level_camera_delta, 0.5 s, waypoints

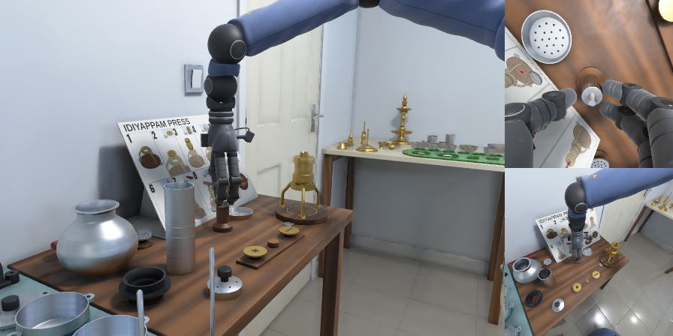R -73 265 916, 0 100 -1, 36 -1 -93, 31, tips 0 -27 177, 15 26 178, -15 26 178. Base. Camera 355, 0 21 98, 100 -1 0

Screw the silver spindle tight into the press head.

R500509499500500500474t500508500i500492500m500491500 B500500500
